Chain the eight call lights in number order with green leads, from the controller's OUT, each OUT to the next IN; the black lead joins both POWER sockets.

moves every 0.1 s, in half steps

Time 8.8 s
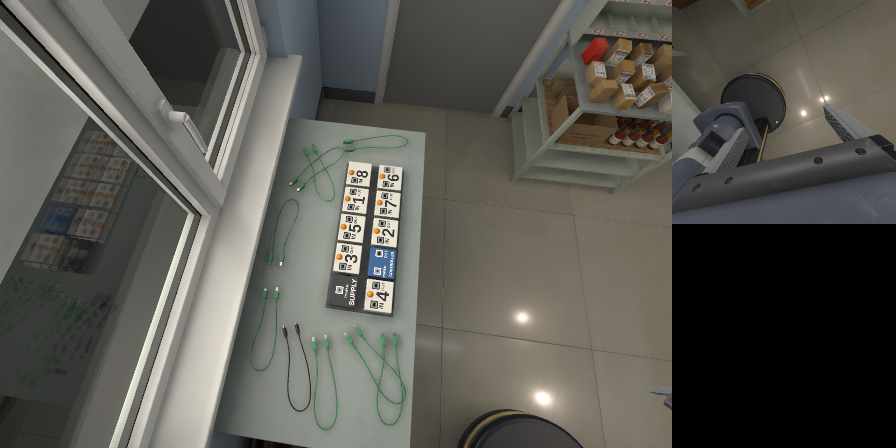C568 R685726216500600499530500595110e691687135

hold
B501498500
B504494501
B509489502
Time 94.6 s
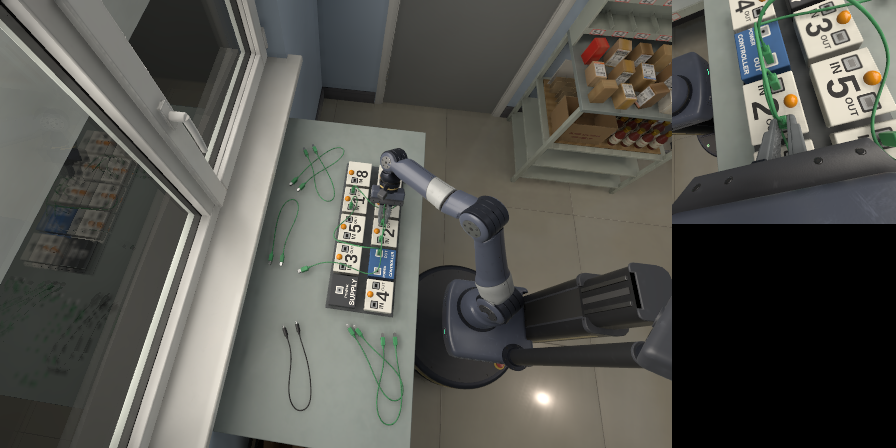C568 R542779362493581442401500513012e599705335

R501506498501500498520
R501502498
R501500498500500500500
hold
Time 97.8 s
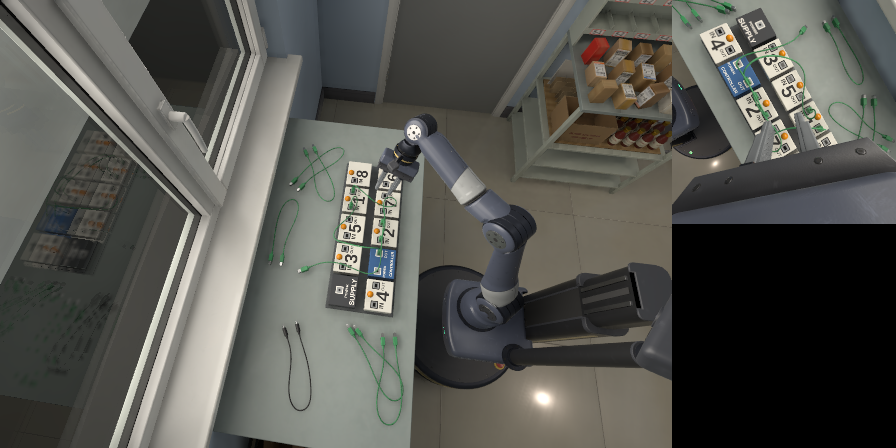C568 R536734369467589469411482541032e609696324

R460464466480554489500
R465474469480554489500
R468478470478554488500
R468482470478554488500
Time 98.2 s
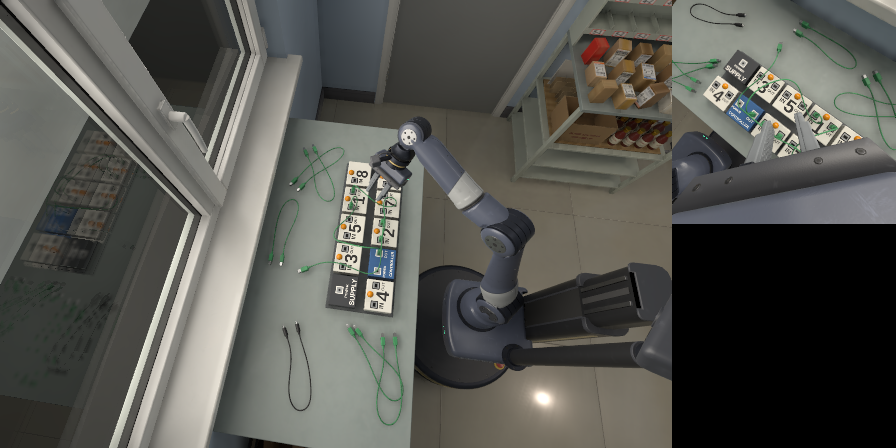C568 R528728363463588470434498575032e607695321

R468486470478554488500
R468488470476554489500
R466490471476554489500
R466492471476552489500
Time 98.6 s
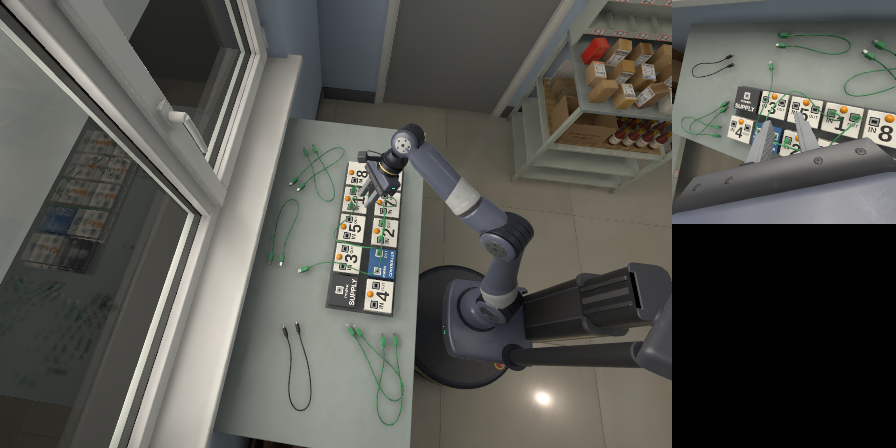C568 R521726356459586471469517594032e606695318

R466496471474552489500
R466498471472554490500
R467500468472552490500
R467502468471552488500
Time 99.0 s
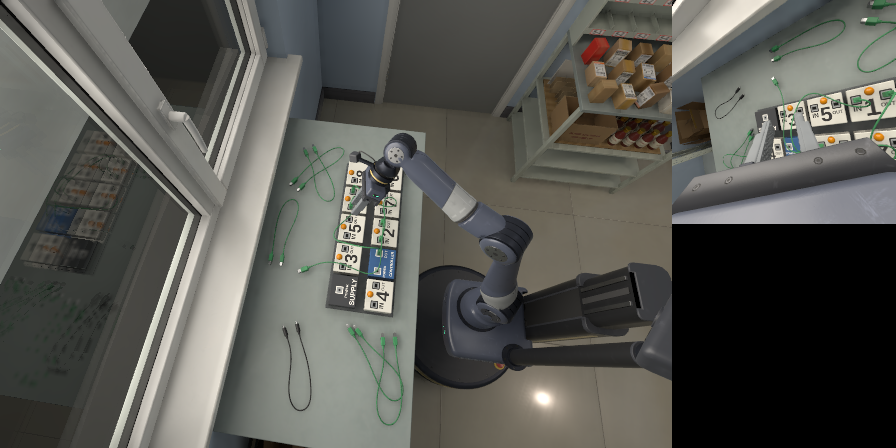C568 R513726349455584470509537592032e605694316

R466506471471552488500
R467510472471552488500
R469512472472550490500
R470512471472550490500
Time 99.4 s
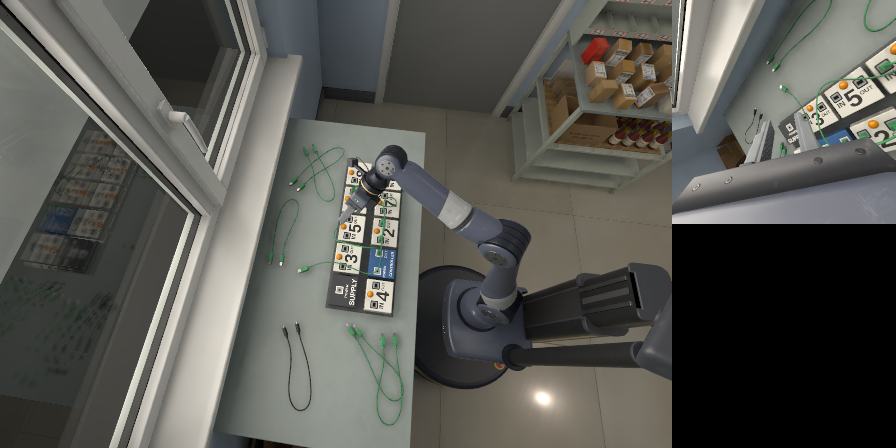C568 R506728343451582471546553572032e603694314

R471516473469550488500
R471520473469550488500
R472524475469550488500
R474524475467550489500
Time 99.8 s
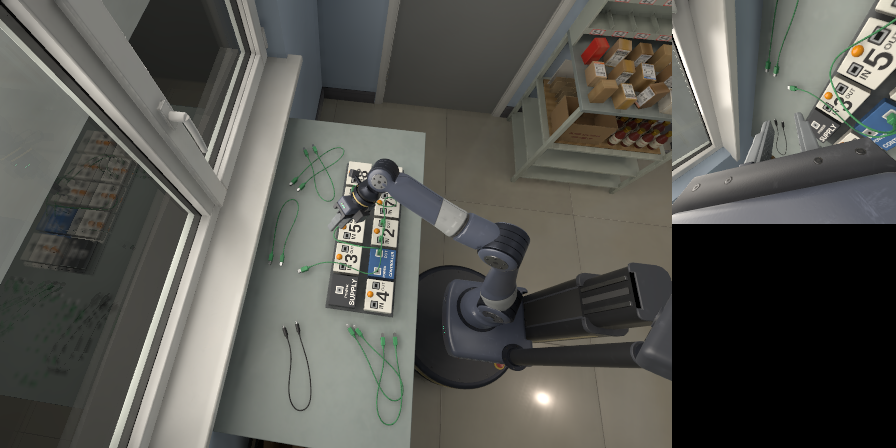C568 R499733337448580472572559536032e602694311

R477526478467550489500
R477528480467548487500
R480530481467548487500
R480534481467548489500
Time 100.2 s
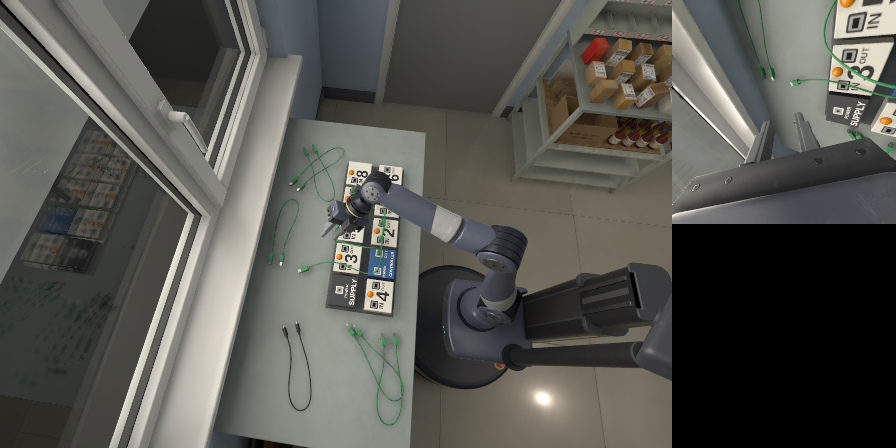C568 R494740333445579472583555492032e601694310

R482534482465548490500
R483536484465548490500
R483536486465548488500
R485536486465546488500
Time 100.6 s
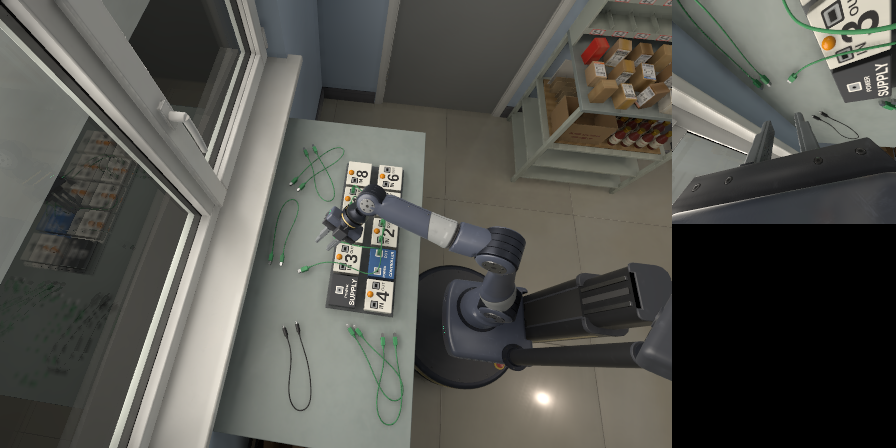C568 R490748329442577472577540450032e600695309

R486536488467546489500
R486538488465546490500
R485542486463546488500
R483550486463546488500
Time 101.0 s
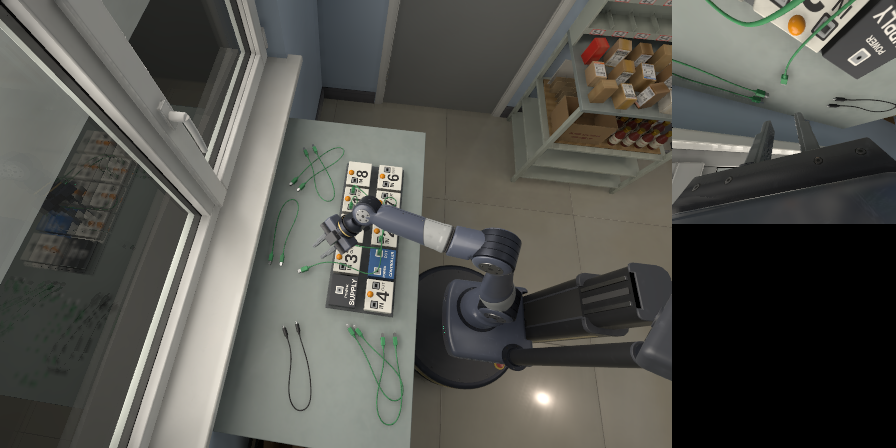C568 R486757326439575473556516418032e598695309

R481560487465546490500
R480572483467542489500
R478576484477530492500
R479572487486516496500
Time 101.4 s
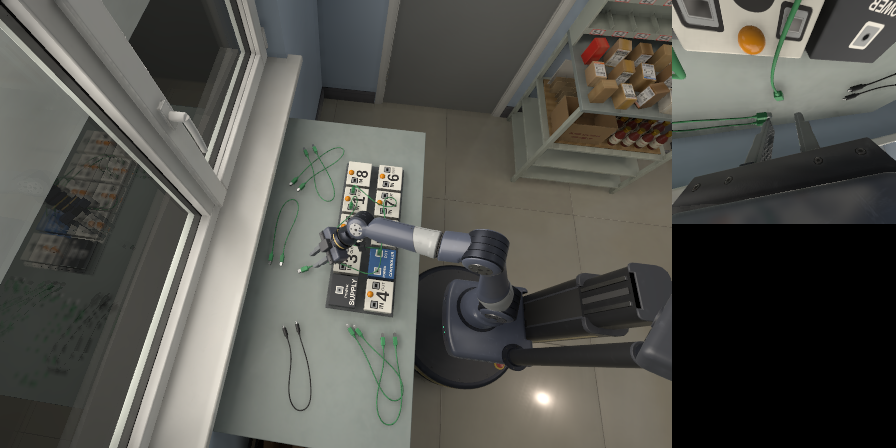C568 R482773323437574475532495405032e593698309

R484556490496506499500
R492532494
R497514497500500500500
hold
